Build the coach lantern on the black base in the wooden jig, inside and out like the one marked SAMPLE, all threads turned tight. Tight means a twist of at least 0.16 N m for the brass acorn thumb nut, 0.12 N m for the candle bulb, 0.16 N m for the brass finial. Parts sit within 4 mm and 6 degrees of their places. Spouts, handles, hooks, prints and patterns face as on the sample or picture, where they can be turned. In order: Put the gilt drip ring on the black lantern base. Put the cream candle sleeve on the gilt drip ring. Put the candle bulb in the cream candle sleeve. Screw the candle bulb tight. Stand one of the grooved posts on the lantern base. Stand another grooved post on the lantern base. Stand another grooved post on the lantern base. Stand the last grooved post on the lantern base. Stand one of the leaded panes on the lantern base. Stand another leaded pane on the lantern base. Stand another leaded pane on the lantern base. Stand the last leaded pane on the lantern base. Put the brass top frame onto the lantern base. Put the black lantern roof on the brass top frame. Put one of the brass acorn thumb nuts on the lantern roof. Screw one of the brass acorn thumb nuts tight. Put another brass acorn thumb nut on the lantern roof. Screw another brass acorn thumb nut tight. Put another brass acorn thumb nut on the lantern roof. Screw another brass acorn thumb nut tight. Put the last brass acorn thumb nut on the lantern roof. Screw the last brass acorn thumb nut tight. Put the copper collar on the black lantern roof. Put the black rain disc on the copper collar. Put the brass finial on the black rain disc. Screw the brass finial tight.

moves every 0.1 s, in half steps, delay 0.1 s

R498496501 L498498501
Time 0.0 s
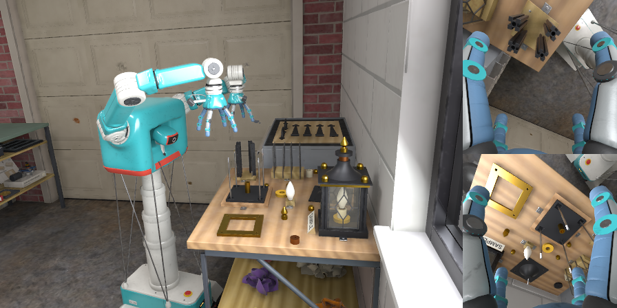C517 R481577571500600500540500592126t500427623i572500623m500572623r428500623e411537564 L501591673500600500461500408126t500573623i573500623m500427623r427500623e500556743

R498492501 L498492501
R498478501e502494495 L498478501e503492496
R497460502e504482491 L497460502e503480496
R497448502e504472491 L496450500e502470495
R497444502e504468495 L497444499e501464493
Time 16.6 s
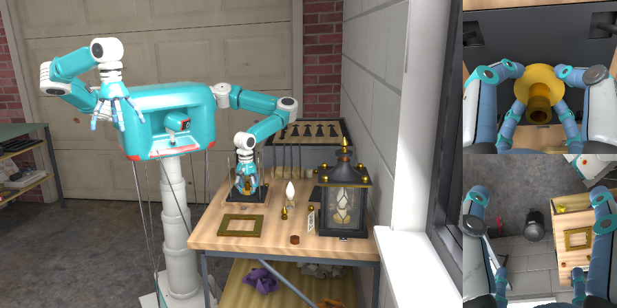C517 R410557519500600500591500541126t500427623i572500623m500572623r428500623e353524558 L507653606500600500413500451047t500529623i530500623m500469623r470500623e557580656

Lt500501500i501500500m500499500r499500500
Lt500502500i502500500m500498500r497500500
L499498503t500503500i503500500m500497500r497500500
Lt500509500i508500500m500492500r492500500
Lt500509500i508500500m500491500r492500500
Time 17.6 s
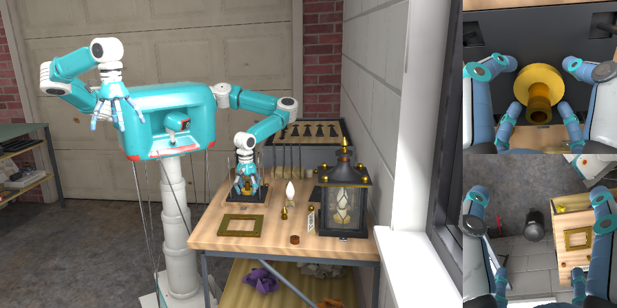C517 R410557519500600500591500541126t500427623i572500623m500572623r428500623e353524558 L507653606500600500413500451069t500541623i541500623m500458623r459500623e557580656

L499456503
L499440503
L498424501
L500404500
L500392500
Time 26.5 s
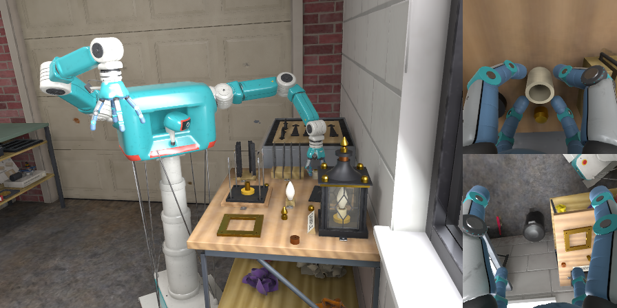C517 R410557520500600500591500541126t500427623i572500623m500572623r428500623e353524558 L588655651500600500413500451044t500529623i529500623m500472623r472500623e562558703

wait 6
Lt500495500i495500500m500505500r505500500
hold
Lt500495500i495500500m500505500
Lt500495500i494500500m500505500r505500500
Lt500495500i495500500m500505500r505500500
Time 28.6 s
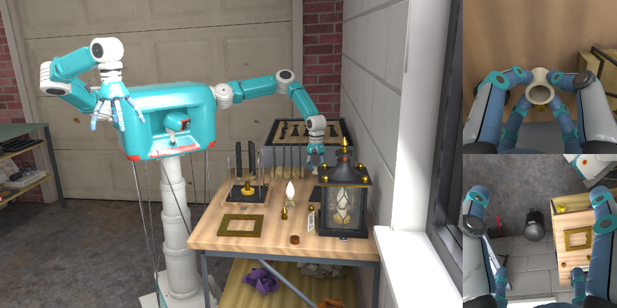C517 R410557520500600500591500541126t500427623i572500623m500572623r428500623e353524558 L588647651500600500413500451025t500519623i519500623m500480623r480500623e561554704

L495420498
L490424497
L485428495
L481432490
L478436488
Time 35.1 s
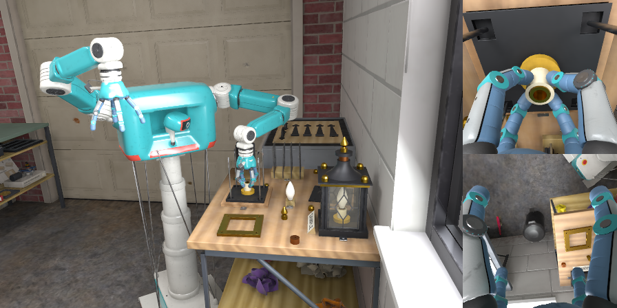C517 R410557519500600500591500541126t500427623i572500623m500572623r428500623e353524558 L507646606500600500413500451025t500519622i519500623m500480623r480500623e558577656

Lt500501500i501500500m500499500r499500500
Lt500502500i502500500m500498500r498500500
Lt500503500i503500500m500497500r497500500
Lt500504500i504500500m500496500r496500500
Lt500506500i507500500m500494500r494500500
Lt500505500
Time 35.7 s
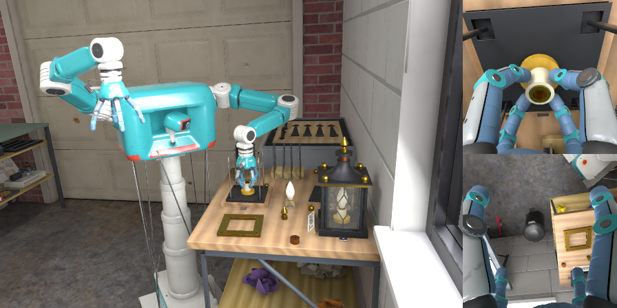C517 R410557519500600500591500541126t500427623i572500623m500572623r428500623e353524558 L507646606500600500413500451034t500523623i523500623m500476623r476500623e558577657

Lt500504500m500496500r496500500
hold
L498494501
L498482501
L498466501e504476498
L501450502500496500500
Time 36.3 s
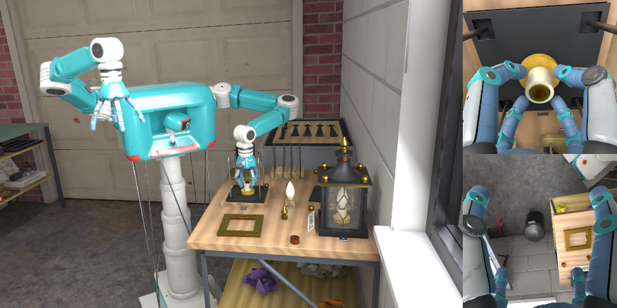C517 R410557519500600500591500541126t500427623i572500623m500572623r428500623e353524558 L507645606500600500413500451043t500528623i528500623m500472623r472500623e558577656

L501436502500488500500
L502422499500480500500
L504416498500474500500
L507418497500472500500
L511424495500472500500
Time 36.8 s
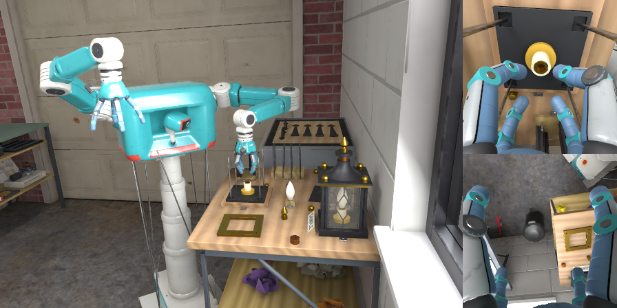C517 R410557519500600500591500541126t500427623i572500623m500572623r428500623e353524558 L507628606500600500420500439044t500528623i528500623m500471623r471500623e559567657

L517432493500470500500
L520440490502470499500
L525450488501470497500
L530458483499472498500
L536466483500472500500
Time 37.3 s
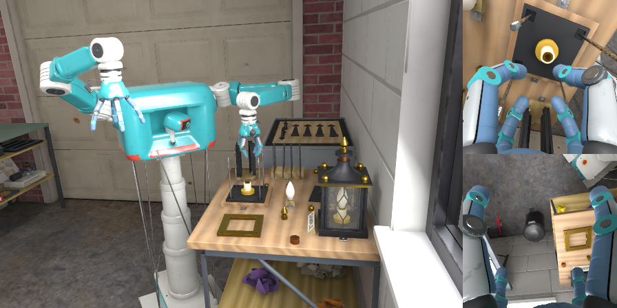C517 R410557519500600500591500541126t500427623i572500623m500572623r428500623e353524558 L512611603500600500440500420044t500528623i528500623m500471623r471500623e559558659

L540474482500470500500
L543484478500470500500
L548492474500472500500
L556502473499472498500
L560510471499472498500
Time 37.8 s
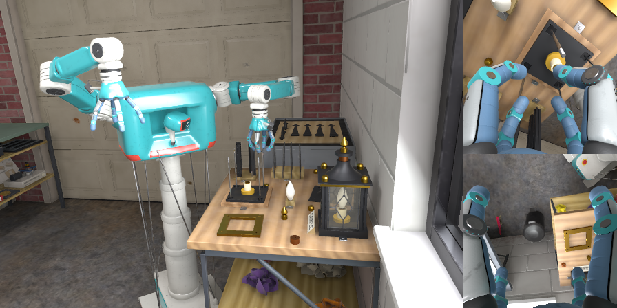C517 R410557519500600500591500541126t500427623i572500623m500572623r428500623e353524558 L524605597500600501463500407044t500528623i528500623m500471623r471500623e560555660

L559518470498472501500
L559524470498470501500
L554530474499470498500
L547536479499472498500e497514486
L540542482499472498500e497516486
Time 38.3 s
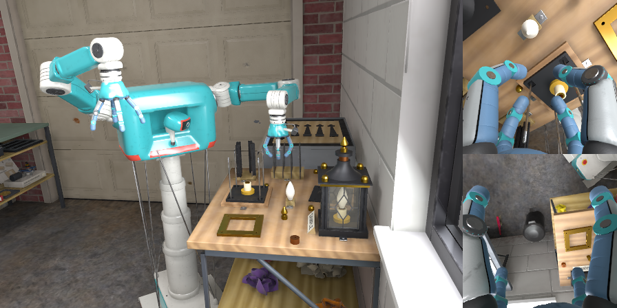C517 R410557519500600500591500541126t500427623i572500623m500572623r428500623e353524558 L539611589500600500490500401044t500528623i528500623m500471623r471500623e560559659

L531544485499472498500e497516488
L523552488500470500500e496526491
L518556491498472501500
L509550496497476499500
L503538501499482498500
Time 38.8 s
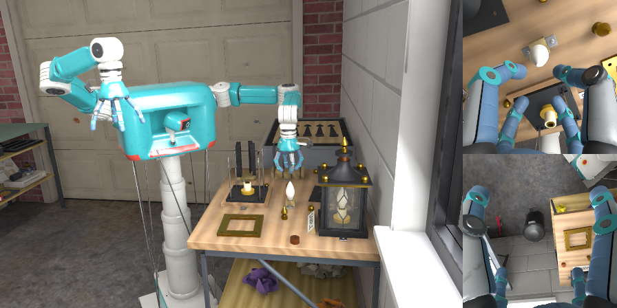C517 R410557519500600500591500541126t500427623i572500623m500572623r428500623e353523558 L548625584500600500517500401044t500528623i528500623m500471623r471500623e559564656

L498518501500490500500
hold
L501496502
hold
hold
hold
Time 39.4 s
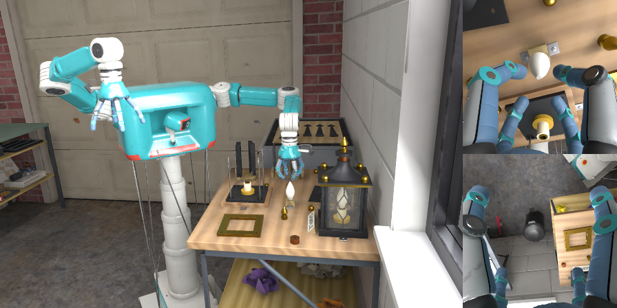C517 R410557519500600500591500541126t500427623i572500623m500572623r428500623e353523558 L548631584500600500525500403044t500528623i528500623m500471623r471500623e558567656

L499512503
L502530504
L502542504
L501542502
L498532501
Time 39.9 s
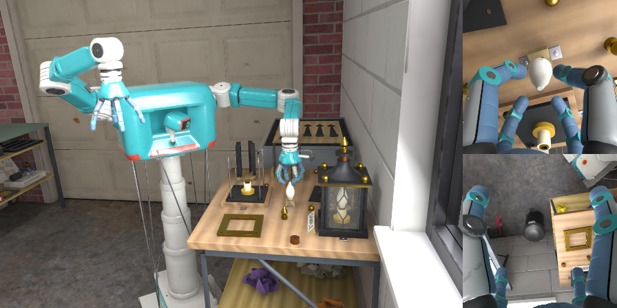C517 R410557519500600500591500541126t500427623i572500623m500572623r428500623e353523558 L549638584500600500525500403044t500528623i528500623m500471623r471500623e558570656

L498520501
hold
L499500503
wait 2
Lt500496500i495500500m500505500r504500500
hold
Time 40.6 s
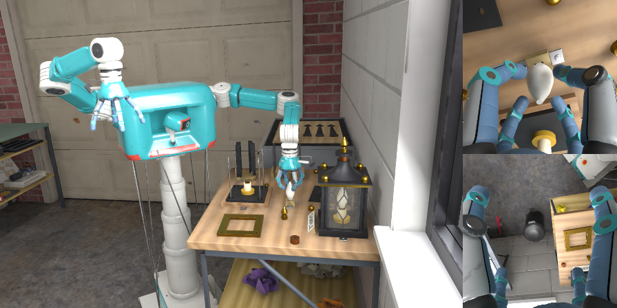C517 R410557519500600500591500541126t500427623i572500623m500572623r428500623e353523558 L548642584500600500525500403043t500528623i528500623m500472623r471500623e558573655

Lt500496500i495500500m500505500r504500500
Lt500496500i495500500m500505500r505500500
Lt500496500i495500500m500505500
Lt500496500i495500500m500505500r505500500
Lt500496500i495500500m500505500r505500500
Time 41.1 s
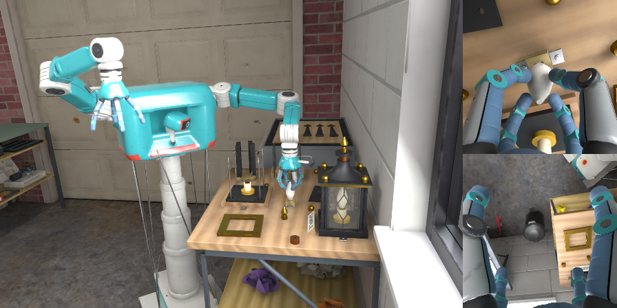C517 R410557519500600500591500541126t500427623i572500623m500572623r428500623e353523558 L548642584500600500525500403029t500522623i521500623m500479623r478500623e558573655

Lt500496500i495500500m500505500r505500500
Lt500496500i495500500m500505500r505500500
Lt500498499i495500498m500505498r504500498
Lt500492496i486500493m500514493r513500494
Lt500486492i478500487m500522487r521500488
L499490503t500484491i476500485m500524485r524500486
L498474501m500523486
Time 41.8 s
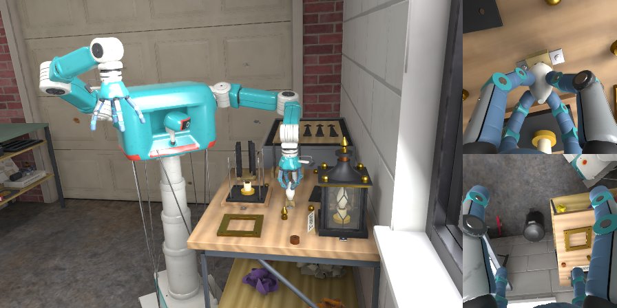C517 R410557519500600500591500541126t500427623i572500623m500572623r428500623e353523558 L549642584500600500525500403021t500518622i516500623m500484623r482500623e558573655

L498456501500496500500r522500487
L499444503500492500500
L497432503499484498500
L491424506500476500500
L486424508500470500500
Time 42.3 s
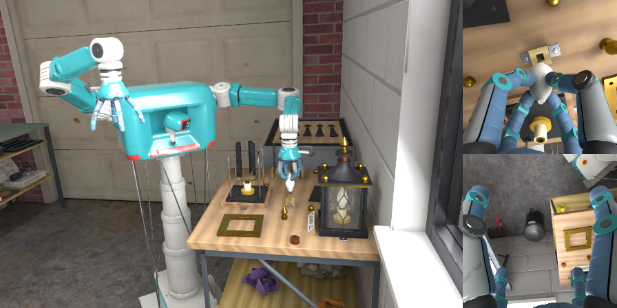C517 R410557519500600500591500541126t500427623i572500623m500572623r428500623e353523558 L548630584500600500531500405020t500517622i516500623m500484623r483500622e559567656

L481428512500468500500
L476434514500468500500
L470442517500468500500
L464452519500468500500
L459460521500468500500
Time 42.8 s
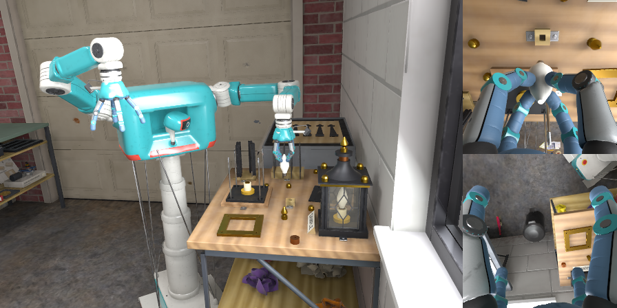C517 R410557519500600500591500541126t500427623i572500623m500572623r428500623e353523558 L543613587500600500557500418020t500517622i516500623m500484623r483500622e559559658

L454466525500468500500
L451474529500468500500
L444482532500468500500
L434488533500468500500e498484501
L430496535500468500500
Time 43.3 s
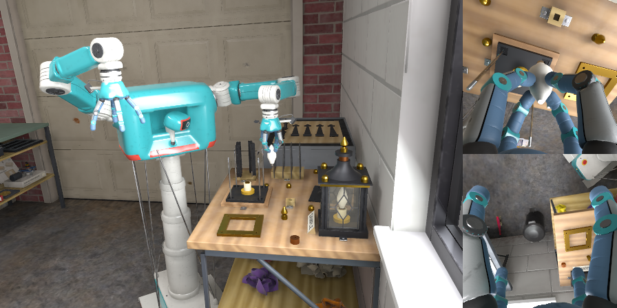C517 R410557519500600500591500541126t500427623i572500623m500572623r428500623e353523558 L530605594501600500579499438020t500517622i516500623m500484623r483500622e560555660

L434502535500468500500
L442510532499468503500
L449518527499468503500
L456528524500468500500
L463536521500468500500
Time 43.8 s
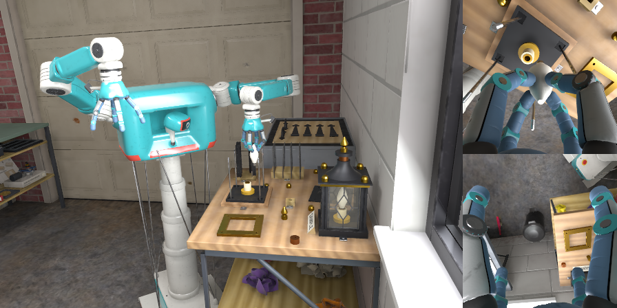C517 R410557520500600500591500541126t500427623i572500623m500572623r428500623e353524558 L514607602500600499593500464020t500517622i516500623m500484623r483500622e559554659

L472542516501468502500
L480546510500468500500
L488546507500472500500
L493536505500476500500
L497522503500484500500
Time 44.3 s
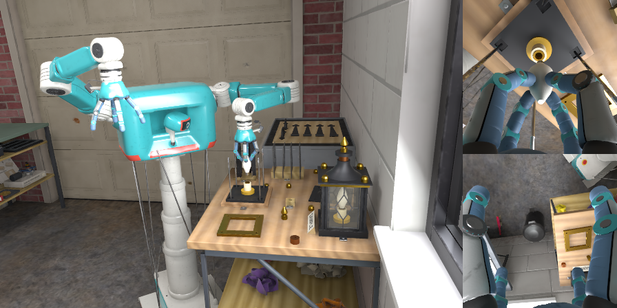C517 R410557519500600500591500541126t500427623i572500623m500572623r428500623e353524558 L507619606500600500600500492020t500517622i516500623m500484623r483500622e559560657

L499508503
hold
hold
hold
L501506502
L501514502
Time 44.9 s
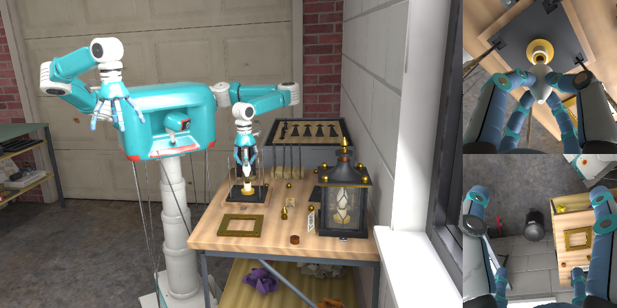C517 R410557519500600500591500541126t500427623i572500623m500572623r428500623e353524558 L507622606500600500600500499020t500517622i516500623m500484623r483500622e559562657

L501514502
L501510502
L501510502
L499510503500506500500
L499504503500544500500
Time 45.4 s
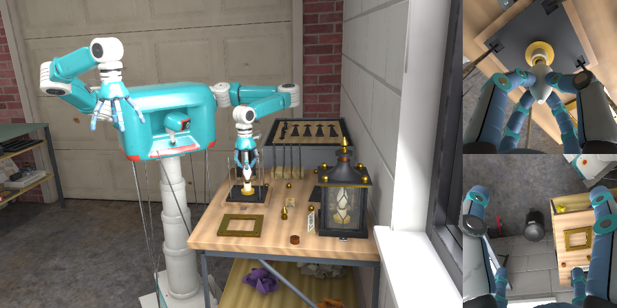C517 R410557519500600500591500541126t500427623i572500623m500572623r428500623e353524558 L507626606500600500600500499020t500517622i516500623m500484623r483500622e559564657

L500500500500586500500
L500500500500610500500e499492498
L500500500500614500500
L500500500500614500500
L500498500500612500500
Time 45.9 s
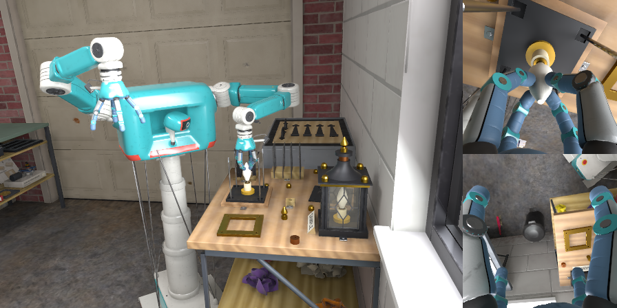C517 R410557520500600500591500541126t500427623i572500623m500572623r428500623e353524558 L507627606500600500573500432020t500517622i516500623m500484623r483500622e559563657

L500498500500614500500
L500498500500614500500
L498498501500612500500e498488496
L498498501500612500500
L498498501500614500500
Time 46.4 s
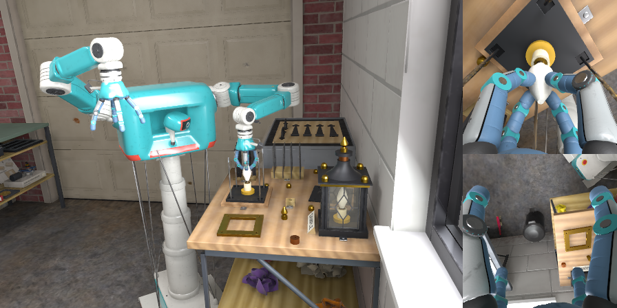C517 R410557520500600500591500541126t500427623i572500623m500572623r428500623e353524558 L507627606500600500478500402020t500517622i516500623m500484623r483500622e559562657

L498498501502614499500
L498498501502612499500
L498498501500614500500
L499498503500614500500
L499498503500614500500
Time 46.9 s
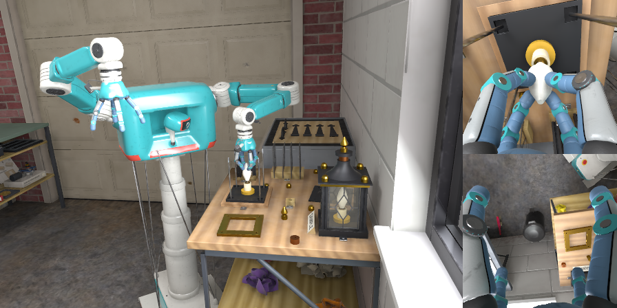C517 R410557519500600500591500541126t500427623i572500623m500572623r428500623e353524558 L507627606500600500405500470020t500517622i516500623m500484623r483500622e559561656

L499498503502614499500e500490500
L499496503502614499500
L499498503500614500500
L499496503500612500500
L501496502500612500500
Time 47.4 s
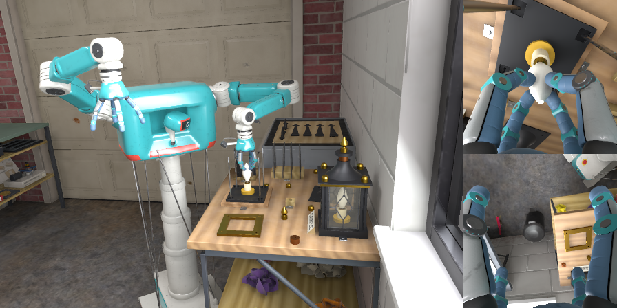C517 R410557519500600500591500541126t500427623i572500623m500572623r428500623e353524558 L507627606500600500426500567020t500517622i516500623m500484623r483500622e559560656

L501496502502614499500
L501496502502614499500e499492498
L501496502500612500500
L501496502500612500500
L501496502500604500500
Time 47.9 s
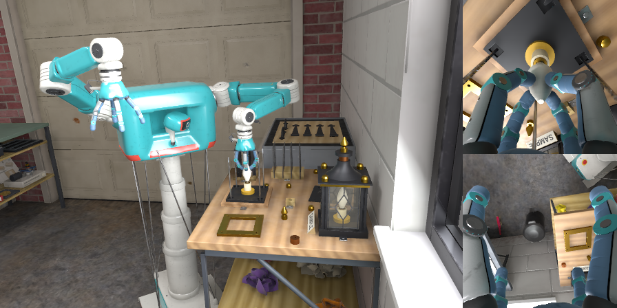C517 R410557519500600500591500541126t500427623i572500623m500572623r428500623e353524558 L507627606500600500521500598020t500517622i516500623m500484623r483500622e559559656

L501496502500566500500
L501496502500526500500
hold
Lt500486493i477501486r522501487
Lt500490495i482501490m500517490r517501491
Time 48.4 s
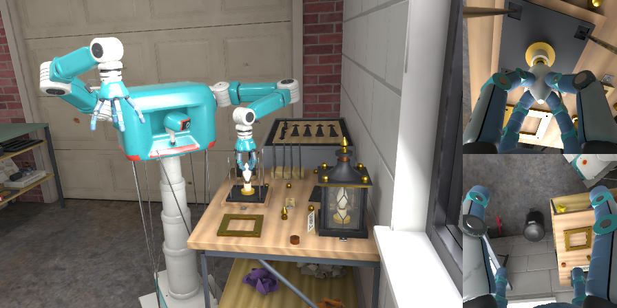C517 R410557519500600500591500541126t500427623i572500623m500572623r428500623e353524558 L507627606500600500566500575020t500517622i516500623m500484623r483500622e559559656

L501496502499498498500t500496498i494500497m500506497r506500497
L501496502499496498500t500501500i501500500m500499500r499500500
L501496502500494500500t500502500i502500500m500498500r498500500
L501496502500492500500t500503500i503500500m500497500r497500500
L500500500500482500500t500504500i503500500m500497500r496500500
L497504499500468500500t500505501i507500500m500494500r495500501
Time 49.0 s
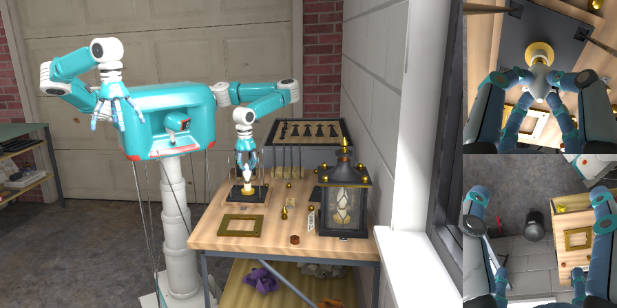C517 R410557519500600500591500541126t500427623i572500623m500572623r428500623e353524558 L507627606500600500562500579026t500520622i519500623m500481623r480500623e559559656

L496502502500436500500i505500500e498498496
L496500502500404500500r497500500
L499498503497390499500r498500500
L499498503497388499500t500501500
L501496502500386500500
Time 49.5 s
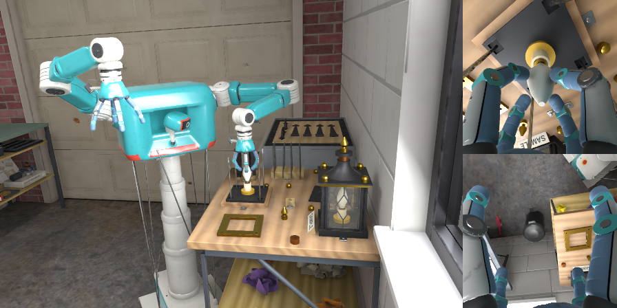C517 R410557519500600500591500541126t500427623i572500623m500572623r428500623e353524558 L507628606500600500491500600035t500524623i525500623m500475623r475500623e558560655

L498496501500386500500
L498496501498386501500e502502499
L499498503498388501500
L501498502500388500500
L501498502500388500500
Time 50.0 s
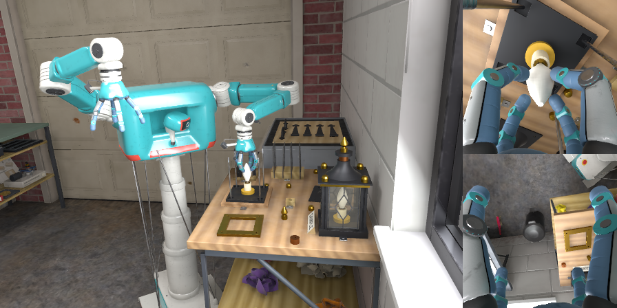C517 R410557519500600500591500541126t500427623i572500623m500572623r428500623e353524558 L507628606500600500410500543036t500525623i525500623m500475623r475500623e559561656

L498498501499386498500e502498499
L499496503499386498500
L499496503498386501500
L501498502498386501500
L500498500499386498500
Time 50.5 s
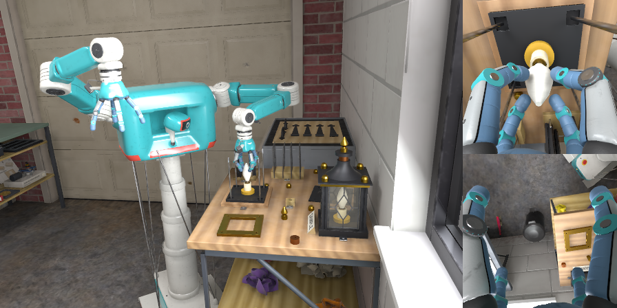C517 R410557519500600500591500541126t500427623i572500623m500572623r428500623e353524558 L507628606500600500418500443036t500525623i525500623m500475623r475500623e559562656

L498498501499386498500
L498498501500388500500
L499496503498388501500e502504504
L499496503498386501500
L499498503499386498500
